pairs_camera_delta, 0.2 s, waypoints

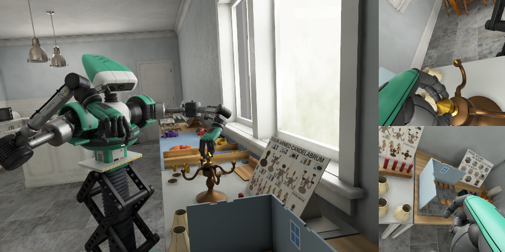R -231 53 765, 8 98 16, 92 -1 -39, 40, tips 15 9 117, 15 85 118, 6 43 74, -10 40 66, -22 39 59. L 91 139 1144, 8 98 15, 76 -16 63, 21, tips 14 -30 123, 24 -66 125, 6 -65 124, -10 -40 62, -21 -40 55. Base. Camera 538, -8 -98 -16

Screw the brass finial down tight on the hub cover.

R: position x=+0 y=+0 z=+0 grip=+1 thumb thumb_x=+0 thumb_y=+0 thumb_z=+0 index index_x=+0 index_y=-1 index_z=+0 middle middle_x=+0 middle_y=+1 middle_z=+0 ring ring_x=+0 ring_y=+0 ring_z=+0 little little_x=+0 little_y=+0 little_z=+0 | L: position x=-1 y=+0 z=-1 rotation rx=+1.6 ry=+18.4 rz=+2.9 grip=-15 thumb thumb_x=+5 thumb_y=-28 thumb_z=-11 index index_x=-2 index_y=+15 index_z=-4 middle middle_x=+0 middle_y=+13 middle_z=-5 ring ring_x=+0 ring_y=+0 ring_z=-3 little little_x=+0 little_y=+0 little_z=-1 | base forward=+0 left=+0 turn_left=+0.0
